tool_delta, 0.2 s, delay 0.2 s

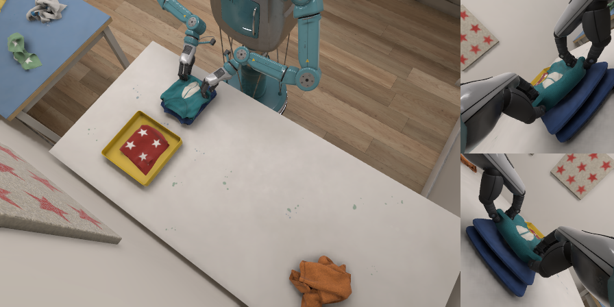R -249 1136 790, -18 88 -44, -33 -47 -82, 7, tips 17 38 123, 21 59 124, 5 61 125. L -153 1135 701, -38 88 -28, 71 47 52, 6, tips 17 -40 122, 21 -60 124, 4 -61 124. Base. Camera 1196, -4 94 35, 100 5 0

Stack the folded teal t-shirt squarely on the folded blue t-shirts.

R500494495500500500493t500509497i500494498m500497499 L507511493500500500494t500492497i500506498m500503499 B500500500
